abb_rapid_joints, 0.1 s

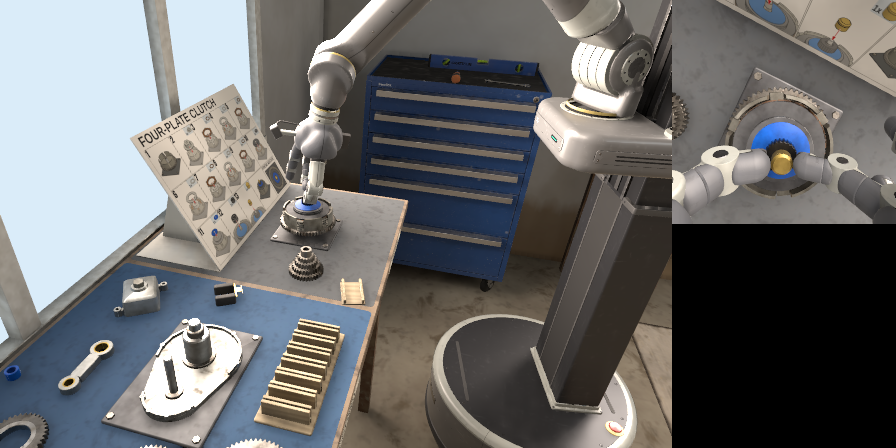R joints -24 45 -12 93 1 38 74, 685 155 98, 18 -1 -98, 24 -97 5, 17, tips 0 -23 158, 30 95 177, 0 18 160, -30 94 176. Torso joints 819. Camera 548 1079 570, 6 -86 -51, -99 -10 4
MoveAbsJ [-24.3,45.3,-12.5,92.9,0.6,38.0,73.8], vmax, fine, tool0;
g_MoveTo 17.4;
Set_thumb [0.0,-23.1,157.6];
Set_index [30.3,94.7,176.5];
Set_middle [0.0,17.5,159.8];
Set_ring [-30.3,94.1,176.5];
Set_torso [819.3];

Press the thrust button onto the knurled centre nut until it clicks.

g_MoveTo 29.5;
Set_thumb [0.0,-27.3,157.7];
Set_index [30.3,112.3,166.8];
Set_middle [0.0,24.7,160.3];
Set_ring [-30.3,113.2,165.7];
